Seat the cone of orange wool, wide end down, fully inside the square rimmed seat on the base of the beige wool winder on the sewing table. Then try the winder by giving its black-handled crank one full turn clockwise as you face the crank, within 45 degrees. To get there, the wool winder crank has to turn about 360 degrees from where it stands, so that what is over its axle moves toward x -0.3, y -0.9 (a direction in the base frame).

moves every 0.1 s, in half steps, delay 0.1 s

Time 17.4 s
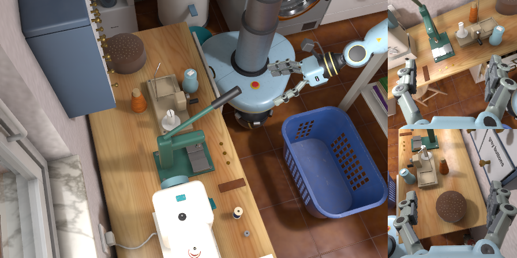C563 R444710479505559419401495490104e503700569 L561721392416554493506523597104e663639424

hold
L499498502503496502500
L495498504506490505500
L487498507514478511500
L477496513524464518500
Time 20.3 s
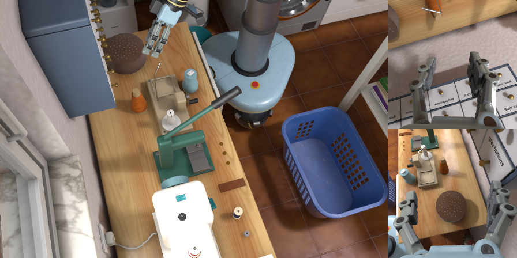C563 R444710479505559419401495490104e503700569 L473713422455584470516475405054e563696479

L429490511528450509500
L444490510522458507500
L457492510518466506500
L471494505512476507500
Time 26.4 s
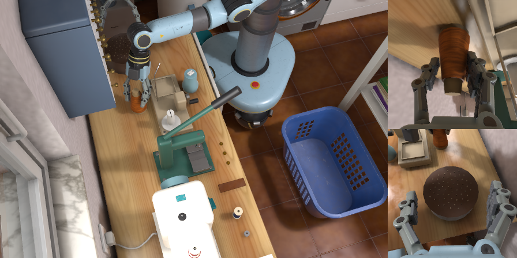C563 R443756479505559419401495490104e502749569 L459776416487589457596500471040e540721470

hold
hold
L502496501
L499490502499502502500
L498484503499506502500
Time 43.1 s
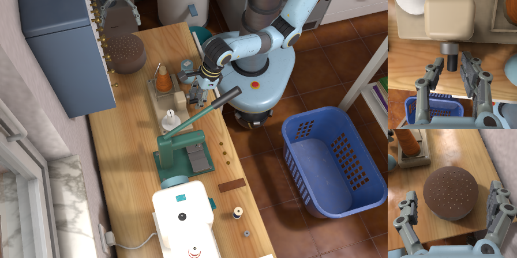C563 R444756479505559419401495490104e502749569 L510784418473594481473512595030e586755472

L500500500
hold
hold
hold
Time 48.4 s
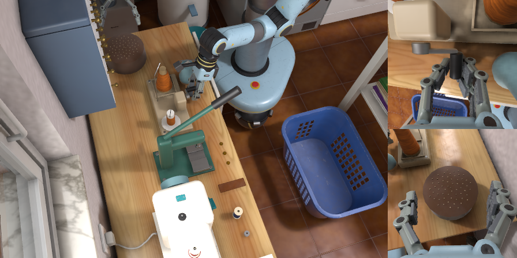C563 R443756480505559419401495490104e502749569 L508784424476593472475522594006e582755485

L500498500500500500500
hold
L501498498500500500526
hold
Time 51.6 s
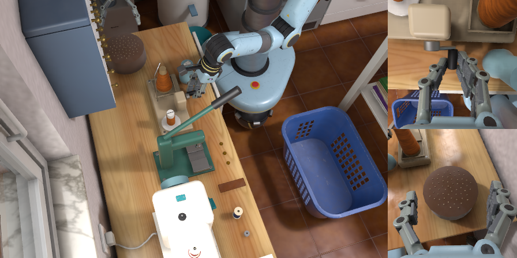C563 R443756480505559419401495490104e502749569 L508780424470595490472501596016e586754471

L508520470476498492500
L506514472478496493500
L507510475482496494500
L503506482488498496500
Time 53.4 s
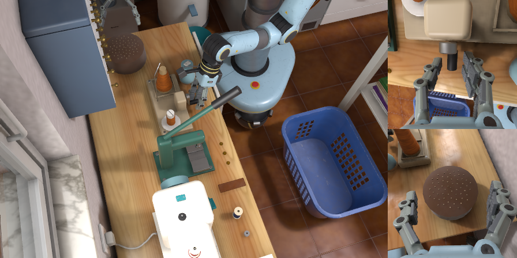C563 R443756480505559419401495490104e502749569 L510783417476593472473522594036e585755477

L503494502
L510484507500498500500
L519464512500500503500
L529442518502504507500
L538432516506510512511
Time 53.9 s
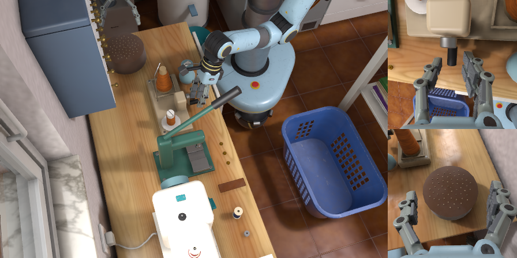C563 R443756480505559419401495490104e502749569 L511780419475593472473521594036e586756478

L538436509511514519500
L538442504513518523522
L537446501513520525500
L536446502513522525513
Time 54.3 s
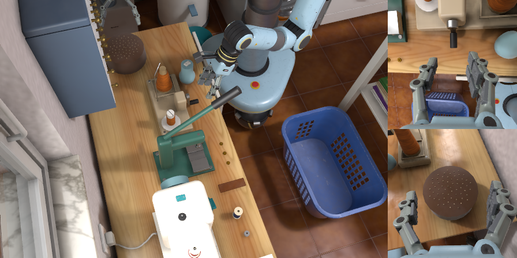C563 R443756480505559419401495490104e502749569 L519767421462590479479513597056e598756468

L535448504513520523500
L530456503513518520516
L522466504511514516500
L513480503507508510500
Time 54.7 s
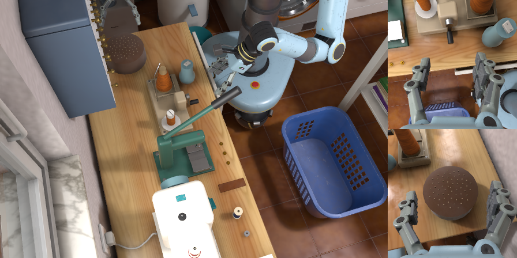C563 R443756480505559419401495490104e502749569 L525757421446584492490503599075e621748449

L504490501
hold
hold
hold
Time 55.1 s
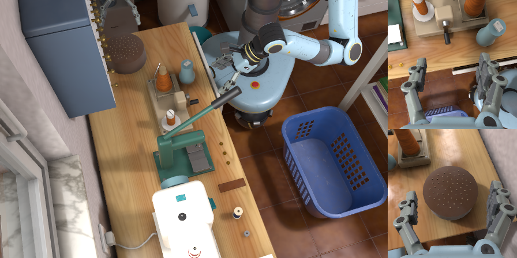C563 R443756480505559419401495490104e502749569 L527754421442581497493499600080e628743443

hold
hold
hold
hold
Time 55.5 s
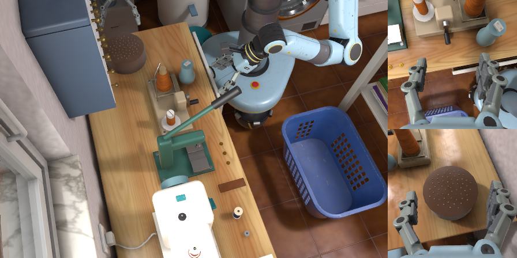C563 R443756480505559419401495490104e502749569 L527754421442581497493499600080e628743443

hold
hold
hold
hold
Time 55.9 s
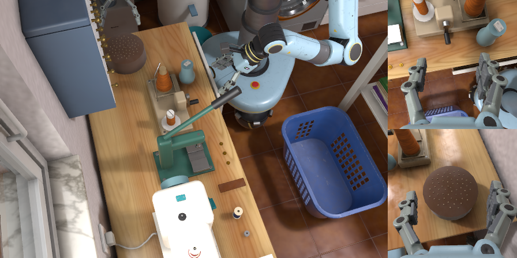C563 R443756480505559419401495490104e502749569 L527754421442581497493499600080e628743443

done
